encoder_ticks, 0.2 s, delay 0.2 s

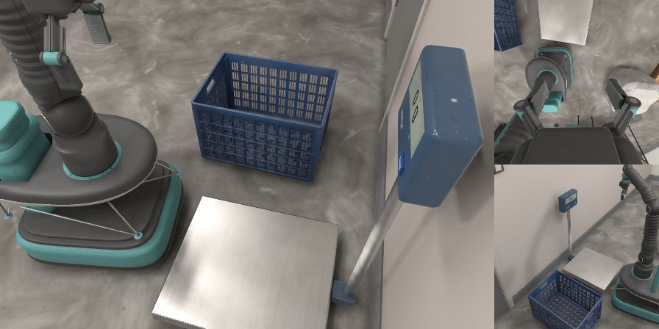R joints 42 2 70 0 108 -42, 360 -270 892, 0 0 -100, 0 -100 0, 96. Torso joints 91. Camera 625 -667 1164, -9 64 -76, 100 9 -3
2525,2067,2844,2048,3282,1571,96,91

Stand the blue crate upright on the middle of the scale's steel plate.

2514,2058,2865,2048,3269,1581,96,91
